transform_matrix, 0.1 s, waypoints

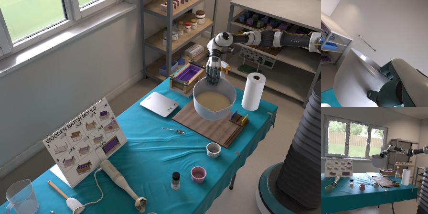R 491 -517 392, 42 33 -85, 66 53 53, 5, tips 16 36 125, 20 60 125, 4 52 126, -12 59 121, -27 81 108. Base. Camera 1626 261 1434, -51 -54 -67, -73 69 0
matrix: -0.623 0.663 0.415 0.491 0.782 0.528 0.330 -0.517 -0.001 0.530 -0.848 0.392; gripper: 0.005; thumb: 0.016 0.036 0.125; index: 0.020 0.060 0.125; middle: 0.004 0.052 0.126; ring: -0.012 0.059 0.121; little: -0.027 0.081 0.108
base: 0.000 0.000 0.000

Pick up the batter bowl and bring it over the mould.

matrix: -0.623 0.649 0.436 0.493 0.782 0.519 0.345 -0.517 -0.003 0.556 -0.831 0.397; gripper: 0.000; thumb: 0.021 0.078 0.102; index: 0.020 0.047 0.121; middle: 0.004 0.048 0.123; ring: -0.012 0.056 0.120; little: -0.027 0.080 0.108
base: -0.071 -0.026 0.066
